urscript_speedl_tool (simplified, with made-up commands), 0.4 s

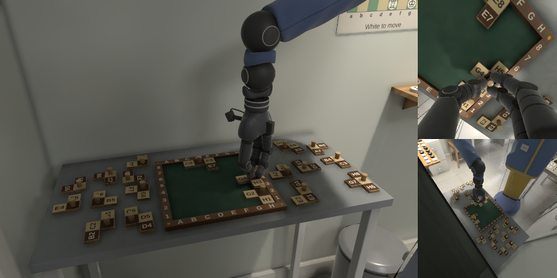R 107 470 739, -1 100 0, 61 1 79, 1, tips 0 -11 177, 15 15 179, -15 10 178. Camera 514, -1 45 89, 100 2 0

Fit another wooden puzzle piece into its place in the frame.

speedl(in_tool([-0.007, 0.001, 0.013, 0.00, 0.00, 0.00]), a=5)
rq_move(255)
set_thumb([0.000, -0.004, 0.000])
set_index([0.000, 0.000, 0.000])
set_middle([0.000, 0.000, 0.000])
